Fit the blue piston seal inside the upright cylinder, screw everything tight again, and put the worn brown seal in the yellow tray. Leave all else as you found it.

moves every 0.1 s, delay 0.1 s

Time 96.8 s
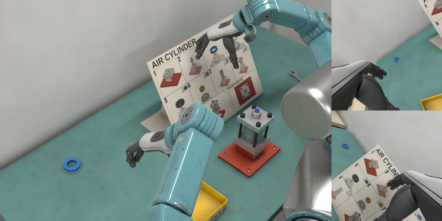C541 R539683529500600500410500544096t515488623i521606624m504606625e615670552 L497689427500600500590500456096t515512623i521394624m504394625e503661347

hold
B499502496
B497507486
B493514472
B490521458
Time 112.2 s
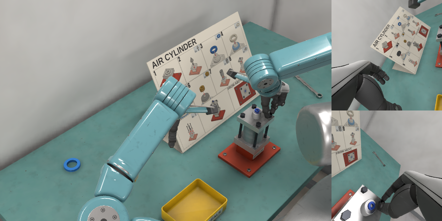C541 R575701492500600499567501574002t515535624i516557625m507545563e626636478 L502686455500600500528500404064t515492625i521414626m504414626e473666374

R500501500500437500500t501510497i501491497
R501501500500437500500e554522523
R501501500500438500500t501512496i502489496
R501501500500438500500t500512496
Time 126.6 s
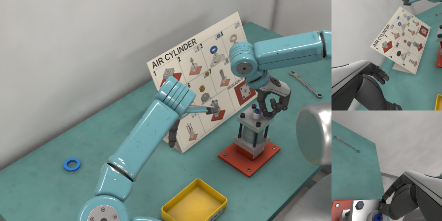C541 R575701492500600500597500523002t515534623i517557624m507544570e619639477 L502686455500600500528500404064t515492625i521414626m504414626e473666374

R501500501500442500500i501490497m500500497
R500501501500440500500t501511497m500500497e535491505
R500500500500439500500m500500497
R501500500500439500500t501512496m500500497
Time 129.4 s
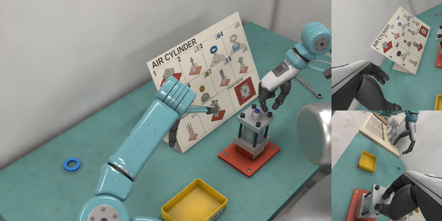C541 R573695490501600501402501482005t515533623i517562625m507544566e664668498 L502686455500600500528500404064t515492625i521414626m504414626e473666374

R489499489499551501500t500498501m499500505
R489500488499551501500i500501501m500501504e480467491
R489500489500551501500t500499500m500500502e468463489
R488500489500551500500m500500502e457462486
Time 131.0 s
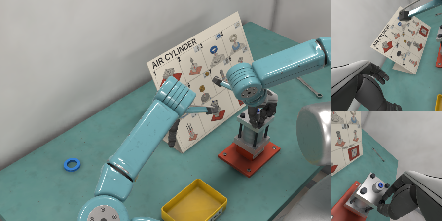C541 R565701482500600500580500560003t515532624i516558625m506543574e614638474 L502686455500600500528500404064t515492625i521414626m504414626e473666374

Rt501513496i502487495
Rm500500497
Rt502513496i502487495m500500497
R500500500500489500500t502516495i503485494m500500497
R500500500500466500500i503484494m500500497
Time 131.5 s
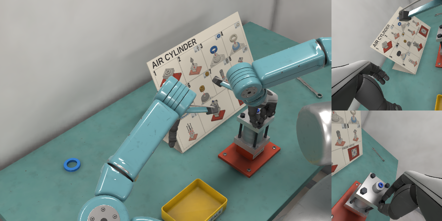C541 R565702482500600500576500565001t515534624i516556625m506544569e615638475 L502686455500600500528500404064t515492625i521414626m504414626e473666374

R500500500500447500500t502516494m500500497
R501500501500439501500i502483493m500500497e544496516
R500501500500438501500m500500497
R501501500500438500500
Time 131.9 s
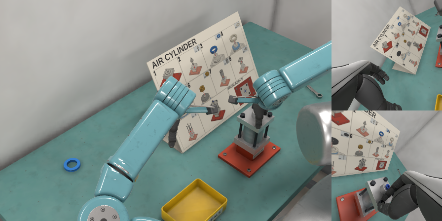C541 R565701482500600500504500600000t516535623i516556625m506544565e631637481 L502686455500600500528500404064t515492625i521414626m504414626e473666374

R501501500500438500500m500501498e554521524
R501501500499439500500
R501501500499440500500
R501503500499443500500t499510497i502487495e540535517
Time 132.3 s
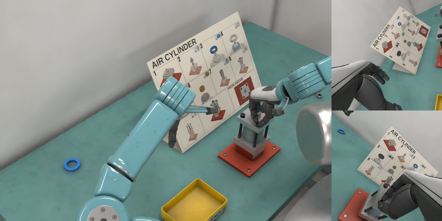C541 R565700482500600500425500566000t516540622i517552624m507545563e653648491 L502686455500600500528500404064t515492625i521414626m504414626e473666374

R501505500500445500500t500505499i501493497
R501505500500447499500i502491497m500500501
R502505500499449499500t500506498i502490496
R502505501498448499500t500507497i502489495
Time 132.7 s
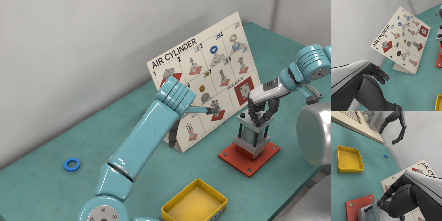C541 R565700482499600502400499495000t516541622i517553624m507545564e660661497 L502686455500600500528500404064t515492625i521414626m504414626e473666374

R502505501499447498500
R502505501499445498500t500505498i501490496m500500499
R501505501499442498500t501506498i502488496
R501505501499439498500t501507497i502487494e447515503
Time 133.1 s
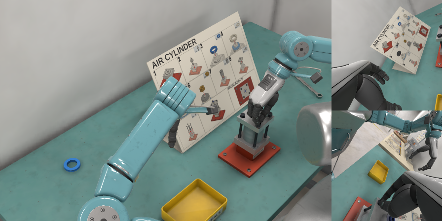C541 R565700482499600501433500426000t516542621i517553624m507545564e647671501 L502686455500600500528500404064t515492625i521414626m504414626e473666374

R502506501500437498500t501507498i502488495e443507497
R502506501500442498500t501504499i502490496e447502492
R502505501500453498500t501503499i502491496
R502505501500467498500t500502499i501492497
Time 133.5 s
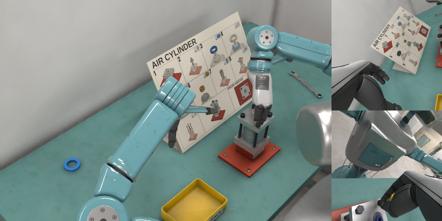C541 R565700482498600500501500400000t516542622i517553624m507545563e630672499 L502686455500600500528500404064t515492625i521414626m504414626e473666374

R502505502500481498500t500497501i500499499m500500502
R501504502500502498500t500491502i499508501m500499507
R501504502500531498500t500489503i499511502m500499509e527502508
R501504502500553499500t499489502i498512502e549501512
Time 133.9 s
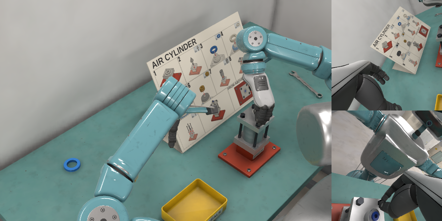C541 R565700482499600500514501401000t515536623i517555624m507544568e623673497 L502686455500600500528500404064t515492625i521414626m504414626e473666374

R501504501499562499500t500495501i498512502m500500505e560497509
R501501501499564500500t500495501i499507501
R501500500499563500500i500501500
R500500499498561501500t500499500i500498500e545485494
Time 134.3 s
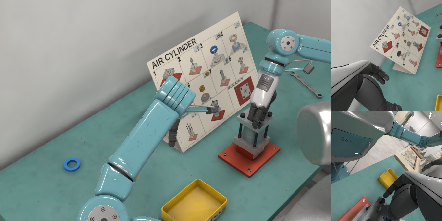C541 R566701482501600502426502433012t515529625i515567626m507544574e650670500 L502686455500600500528500404064t515492625i521414626m504414626e473666374

R499500499498557501500e536474489 Le501501501
R500499499499554501500
R500499499499553501500
R500500500499552501500e500468486
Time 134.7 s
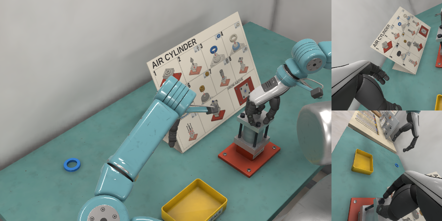C541 R566701482501600501400501506011t515529624i515565626m507544574e660659496 L502686455500600500528500404064t515492625i521414626m504414626e473666374

R500501501499553500500 Le501497499
R500500500500555500500
R499500499500557500500
R499500500501560500500e452465478
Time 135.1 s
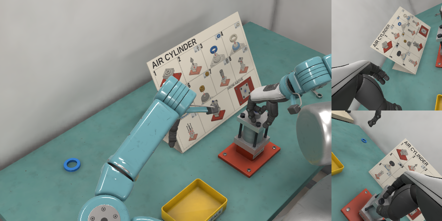C541 R566701482501600499433501574011t515529624i515565626m507544574e651645489 L502686455500600500528500404064t515492625i521414626m504414626e474666374

R499500501501562500500
R500500500501563500500e444477473
R501501501500563500500
R502502502499563499500i499504500e451496478
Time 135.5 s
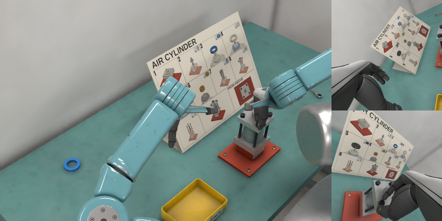C541 R565701482499600500516500599009t515529624i516561625m507544574e629635478 L502686455500600500528500404064t515492625i521414626m504414626e474666374

R501503501499558499500t500505500i500497500
R499502499500550500500
R499501498500536500500t500501500
R500501500500518499500t500503499i500499499
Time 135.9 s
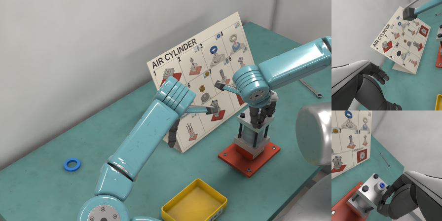C541 R565701482500600500574500568005t515532625i516559625m507544575e617636474 L502686455500600500528500404064t515492625i521414626m504414626e473666374

Rt501509497i501494497m500500497
R500500500500501500500t502518495i503486495
Rt502519494i503485495m500500497
Rm500500497
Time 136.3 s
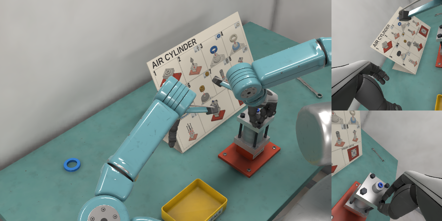C541 R565701482500600500580500560001t515535624i517556624m507544572e614637473 L502686455500600500528500404064t515492625i521414626m504414626e473666374

R500501500499497500500t501516494m500500497
R500501501499477500500t502514495i501488495m500500497e514494503
R500502501500454500500t501508498i500493498m500500497
R501501500500441500500t501504499i499497499m500500497
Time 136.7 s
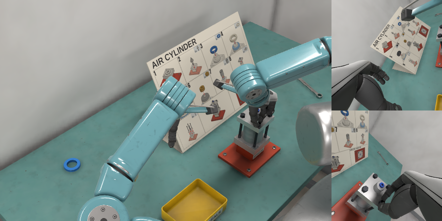C541 R565701482500600500557500582001t515535624i517556624m507544568e619635474 L502686455500600500528500404064t515492625i521414626m504414626e474666374

R501502500500438500500t501505499m500500499e546500519
R500502500500437500500
R501501500500437500500e555516525
R501502500499437500500t499507498i501494498
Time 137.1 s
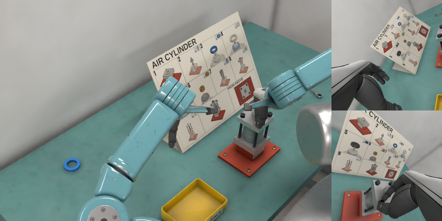C541 R565701482500600500472500596002t517534624i516557625m507544567e639638484 L502686455500600500528500404064t515492625i521414626m504414626e473666374

R501502500499438500500t498508498i501493498e554533525
R501501500500441500500t498509497i501491497m500500499
R501501500500445500500t499510497i502489496
R501502501500447500500
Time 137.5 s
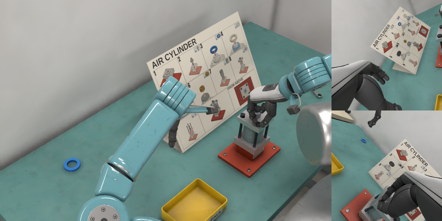C541 R565701482501600500414500551000t516536624i516558625m507544567e654648491 L502686455500600500528500404064t515492625i521414626m504414626e473666374

R501502501499448501500m500500498
R502502501499448500500t498503499i501494498m500500499
R502502501499447500500m500500501
R501502501500446500500
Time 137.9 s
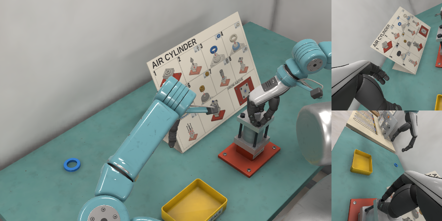C541 R565701482501600500405501470000t516536624i516559625m507544565e657665498 L502686455500600500528500404064t515492625i521414626m504414626e473666374

R501502502500443500500e465521509
R501502502500440500500i501492498m500500502
R500502501499438500500e445511501
R500502501499438499500t500502500
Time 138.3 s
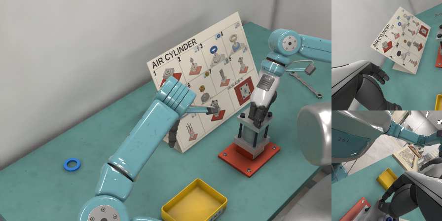C541 R565701482499600501449500414000t515537623i516559625m507544567e646671501 L502686455500600500528500404064t515492625i521414626m504414626e474666374

R500502501500446499500
R500502501500458499500i501493498e461499490
R501502501500472500500t500501499i500497499
R501502501500486500500t500500499i500501500
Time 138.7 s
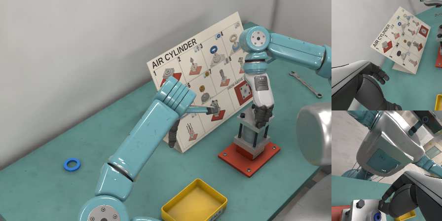C541 R565701482499600500520500402001t515536624i516559625m507544568e623672497 L502686455500600500528500404064t515492625i521414626m504414626e474666374

R500502501501513499500t500499500i500502500
R500502501501542499500t500499500i500502500e536501510
R501501501500558500500t500498500i500502500e555498511
R501500501500562501500t500496500i499503500
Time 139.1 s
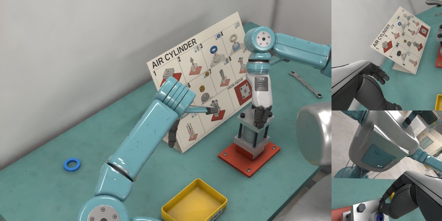C541 R566701482501600501475501403004t514534624i516562626m507544568e635672500 L502686455500600500528500404064t515492625i521414626m504414626e473666374

R500499500500562501500e557491501
R500499500499562501500t500498500i499501499
R500499500499559501500i500501500e543478491
R500499500499555502500t501499500m500500502e533472487
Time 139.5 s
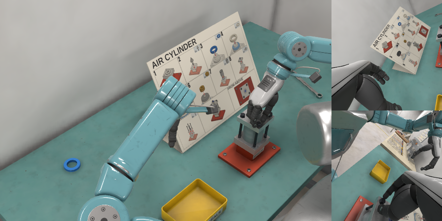C541 R566701482501600501409502458008t514531624i515564625m507544568e655666499 L502686455500600500528500404064t515492625i521414626m504414626e474666374

R499499499500552502500
R500500499500551501500t501499501i500499500e508467485
R500499499500550501500t500499501m499500502
R500499500500552501500m499500502
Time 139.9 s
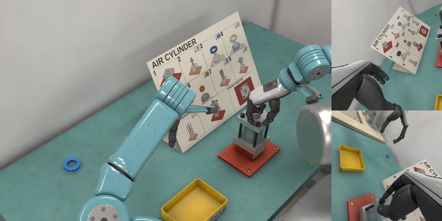C541 R566701482501600500405501530009t515530624i515565626m507544570e660653493 L502686455500600500528500404064t515492625i521414626m504414626e474666374

R499500500500555500500t500499500e470463482
R499500500500558500500m500500502
R499500500500561500500m500500502
R500500500500562500500m500500502
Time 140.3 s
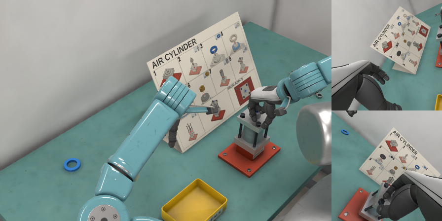C541 R565701482500600499457501590010t515529624i515564626m506544573e644639485 L502686455500600500528500404064t515492625i521414626m504414626e474666374

R500500500500562500500
R502502501500563499500i499503500m500500501
R501503501500563499500t500501500i499502500e451498479
R500502500500556499500t500505500i500498501
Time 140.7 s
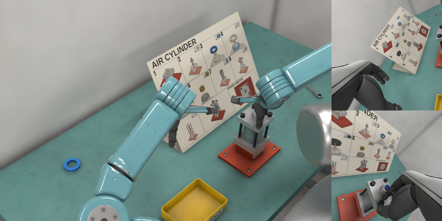C541 R566701482500600500533500594008t515529624i516561625m506544574e628635478 L502686455500600500528500404064t515492625i521414626m504414626e474666374

R499501499500547500500t500501500i500497501
R500501499499531500500t500501500i500498500
Rt501504499i501498499m500500499
R500500500500503500500t501512497i501491497m500500497
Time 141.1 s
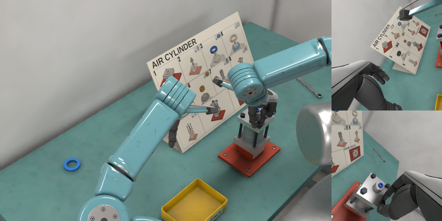C541 R565701482500600500580500560005t515531624i516559625m506544574e614637473 L502686455500600500528500404064t515492625i521414626m504414626e474666374

Rt501517495i502487495
Rt501515496m500500497
Rm500500497
R501500500500499500500m500500497
R501500500500482500500m500500497
